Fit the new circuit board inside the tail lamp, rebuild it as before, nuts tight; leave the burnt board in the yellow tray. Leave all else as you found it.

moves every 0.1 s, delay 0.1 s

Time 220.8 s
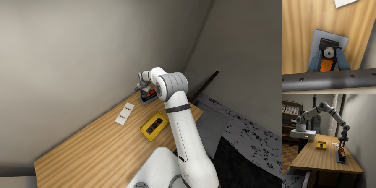C550 R506670386500600500416500554032e526563309 E545550

R500500500500444501500
R500499500500445500500
R500500500499445500500
R500500500499444500500
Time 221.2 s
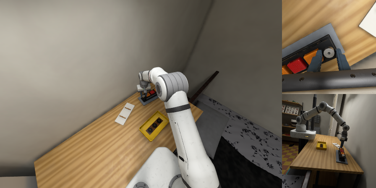C550 R505670386500600500403500474032e526563309 E545550

R500500500500444500500
R500499500500444501500
R500499499500444501500
R500500500500444500500
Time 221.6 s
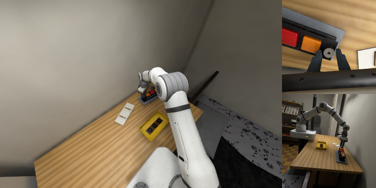C550 R506670386500600500455500411032e526563309 E545550

R500501500500444500500
R500501500499445500500
R500500500499445500500
R500500500500444500500
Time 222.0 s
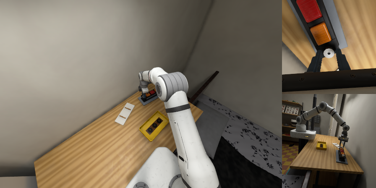C550 R506670386500600500536500407032e526563309 E545550

R500500500500444501500
R500500500500452501487
R500500500500491500500
R500500499500532500500
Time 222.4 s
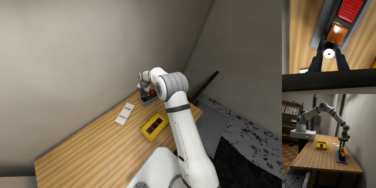C550 R505670386500600500588500452026e526563309 E545550

R500499499500552500500
R500499500500556499500
R500499500500556499500
R500499500500556499500
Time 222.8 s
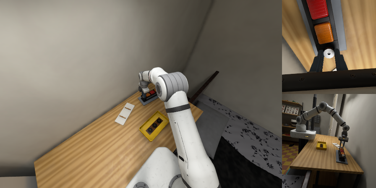C550 R506670386500600500532500405025e526563309 E545550

R500500500501556500500
R500500500501556500500
R500499500500556500500
R500499500500556499500
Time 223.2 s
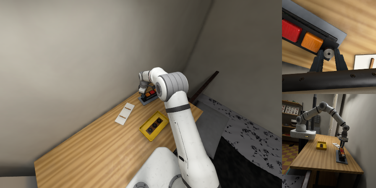C550 R506670386500600500451500413025e526563309 E545550

R500499500500555499500
R500500500501555500500
R500500500501556500500
R500499500500556499500
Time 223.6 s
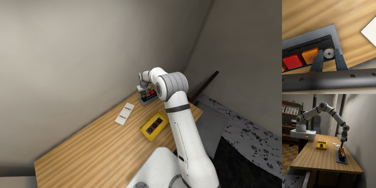C550 R506671386500600500403500477025e526563309 E545550

R500499500500556499500
R500500500501556499500
R500500500501556499500
R500500500500556500500
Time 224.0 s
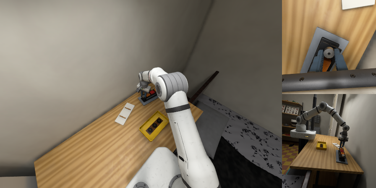C550 R506671386500600500418500557025e526563309 E545550

R500500500500556500500
R500500500500556499500
R500500500500556499500
R500500500500556500500
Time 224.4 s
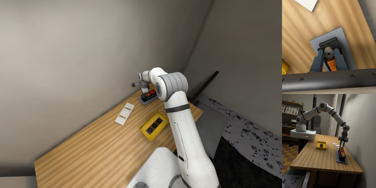C550 R505671386500600500487500599025e526564309 E545550

R500500500501556500500
R500500500501556499500
R500499500500556499500
R500499500500552500500
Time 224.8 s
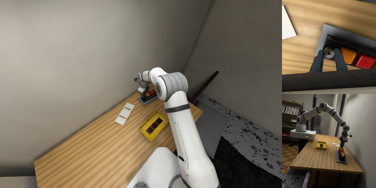C550 R505671386500600500565500576025e526564309 E545550

R500499500501532500500
R500499500501512500500
hold
hold
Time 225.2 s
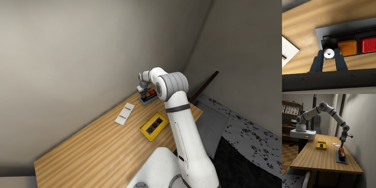C550 R505671386499600500589500545025e526563309 E545550

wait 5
R500498500500477500510
R500498500500453500507
R500497500500445500500
R500498499499444500500
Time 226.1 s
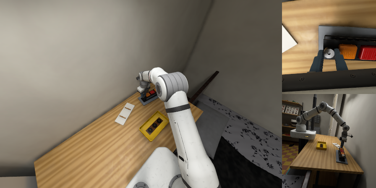C550 R505670386500600500569500572029e526563309 E545550

R500500499499444500500
R500501500499444500500
R500500500500444501500
R500500500500444501500
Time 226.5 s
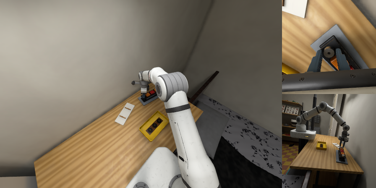C550 R505670386500600500493500600032e526563309 E545550

R501499500500445500500
R500500500499445500500
R500500499499444500500
R500500499500444500500
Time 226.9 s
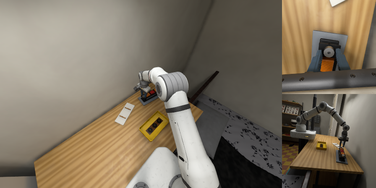C550 R506670386500600500422500562032e526563309 E545550

R500499500500444501500
R500500500499444501500
R500500500499444500500
R500500500500445500500
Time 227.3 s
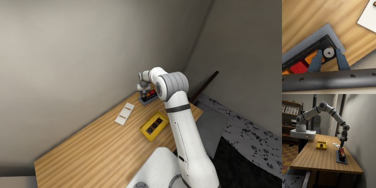C550 R506670386500600500401500483032e526563309 E545550

R500499500500445500500
R500500500500444500500
R500500500500444501500
R500500500499444501500
